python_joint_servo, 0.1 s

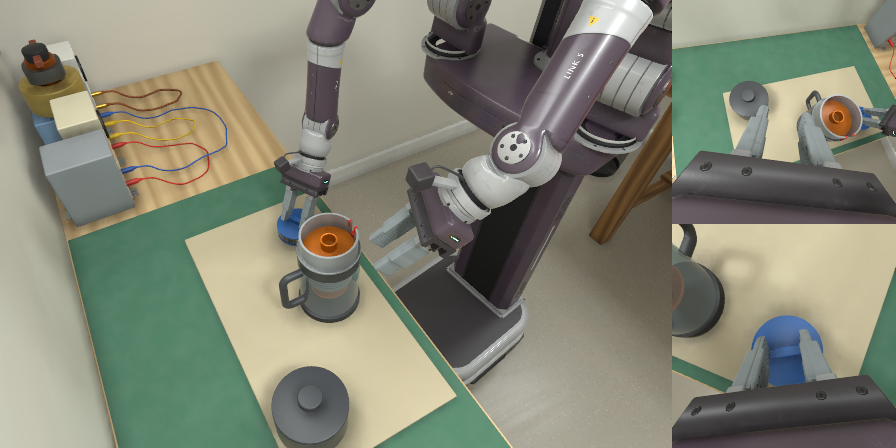R joints 6 46 41 87 147 26 7, 503 -181 880, 48 19 -86, 36 -93 -1, 39. L joints 8 16 27 96 -102 -27 -109, 567 163 1157, 57 -37 -73, -54 -84 0, 39. Torso joints 834. Camera 871 448 1678, -40 -53 -75, -79 61 0
right.servo_j([0.104, 0.809, 0.722, 1.513, 2.563, 0.459, 0.125])
right.gripper.move(0.039)
left.servo_j([0.148, 0.275, 0.475, 1.673, -1.785, -0.474, -1.897])
left.gripper.move(0.039)
torso.move(0.834)

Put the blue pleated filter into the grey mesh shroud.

right.servo_j([0.095, 0.686, 0.714, 1.602, 2.571, 0.422, 0.166])
right.gripper.move(0.000)
left.servo_j([0.148, 0.273, 0.476, 1.674, -1.784, -0.474, -1.899])
